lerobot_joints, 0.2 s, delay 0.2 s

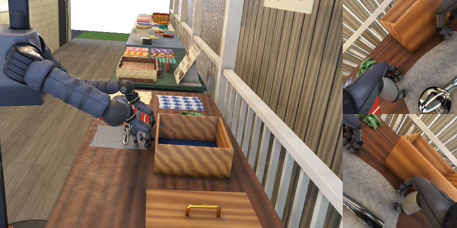R joints 64 20 -95 97 26 -82 97, 530 -31 15, 0 0 -100, 98 -18 0, 24, tips 15 27 125, 24 66 126, 7 66 125, -10 40 67, -22 39 60. L joints 32 31 -39 90 37 -61 9, 592 169 15, 1 0 -100, -91 42 -1, 27, tips 15 -25 125, 21 -67 125, 4 -67 125, -12 -67 122, -28 -69 109. Torso joints 695. Base. Camera 152 -1453 686, 32 89 -33, 95 -31 8
{"right_j1.pos": 64.2, "right_j2.pos": 20.3, "right_j3.pos": -95.2, "right_j4.pos": 96.5, "right_j5.pos": 26.3, "right_j6.pos": -81.8, "right_j7.pos": 96.5, "right_grip.pos": 25, "right_thumb_x.pos": 14.8, "right_thumb_y.pos": 26.8, "right_thumb_z.pos": 124.9, "right_index_x.pos": 23.5, "right_index_y.pos": 65.5, "right_index_z.pos": 126.0, "right_middle_x.pos": 6.6, "right_middle_y.pos": 66.4, "right_middle_z.pos": 125.3, "right_ring_x.pos": -9.5, "right_ring_y.pos": 39.9, "right_ring_z.pos": 66.5, "right_little_x.pos": -21.6, "right_little_y.pos": 38.7, "right_little_z.pos": 60.0, "left_j1.pos": 32.3, "left_j2.pos": 31.2, "left_j3.pos": -39.2, "left_j4.pos": 90.3, "left_j5.pos": 37.4, "left_j6.pos": -61.3, "left_j7.pos": 9.2, "left_grip.pos": 28, "left_thumb_x.pos": 15.0, "left_thumb_y.pos": -25.1, "left_thumb_z.pos": 124.6, "left_index_x.pos": 20.9, "left_index_y.pos": -67.4, "left_index_z.pos": 125.2, "left_middle_x.pos": 4.2, "left_middle_y.pos": -67.4, "left_middle_z.pos": 124.9, "left_ring_x.pos": -12.4, "left_ring_y.pos": -66.8, "left_ring_z.pos": 121.7, "left_little_x.pos": -27.6, "left_little_y.pos": -68.9, "left_little_z.pos": 109.1, "t1.pos": 694.6, "forward.pos": 0.0, "left.pos": 0.0, "turn_left.pos": 0.0}

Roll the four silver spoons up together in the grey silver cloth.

{"right_j1.pos": 64.0, "right_j2.pos": 20.3, "right_j3.pos": -95.3, "right_j4.pos": 96.2, "right_j5.pos": 26.4, "right_j6.pos": -81.6, "right_j7.pos": 96.4, "right_grip.pos": 9, "right_thumb_x.pos": 14.7, "right_thumb_y.pos": 34.6, "right_thumb_z.pos": 124.8, "right_index_x.pos": 23.5, "right_index_y.pos": 56.6, "right_index_z.pos": 124.9, "right_middle_x.pos": 6.6, "right_middle_y.pos": 59.1, "right_middle_z.pos": 125.3, "right_ring_x.pos": -9.6, "right_ring_y.pos": 39.9, "right_ring_z.pos": 66.7, "right_little_x.pos": -21.2, "right_little_y.pos": 39.3, "right_little_z.pos": 59.4, "left_j1.pos": 32.2, "left_j2.pos": 31.1, "left_j3.pos": -39.2, "left_j4.pos": 89.9, "left_j5.pos": 37.4, "left_j6.pos": -60.8, "left_j7.pos": 9.1, "left_grip.pos": 14, "left_thumb_x.pos": 14.9, "left_thumb_y.pos": -33.4, "left_thumb_z.pos": 123.8, "left_index_x.pos": 20.9, "left_index_y.pos": -60.4, "left_index_z.pos": 125.3, "left_middle_x.pos": 4.2, "left_middle_y.pos": -62.4, "left_middle_z.pos": 124.8, "left_ring_x.pos": -12.4, "left_ring_y.pos": -59.5, "left_ring_z.pos": 121.7, "left_little_x.pos": -27.6, "left_little_y.pos": -61.6, "left_little_z.pos": 109.1, "t1.pos": 694.2, "forward.pos": 0.1, "left.pos": 0.0, "turn_left.pos": 0.0}
